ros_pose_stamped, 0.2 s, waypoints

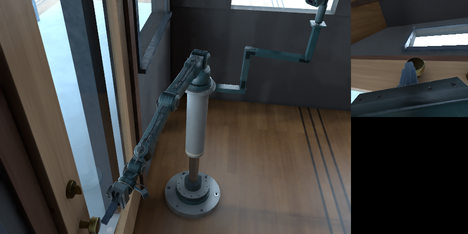R 844 -232 881, 94 -27 -22, 25 8 96, 0. Camera 1438 91 1819, -78 -11 -62, -15 99 0
pose: {position: {x: 0.8436, y: -0.2321, z: 0.8814}, orientation: {x: 0.587, y: 0.516, z: 0.338, w: 0.524}}
gripper: {position: 0.0000}

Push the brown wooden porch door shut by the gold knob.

pose: {position: {x: 0.8316, y: -0.2310, z: 0.8862}, orientation: {x: 0.517, y: 0.586, z: 0.264, w: 0.565}}
gripper: {position: 0.0160}
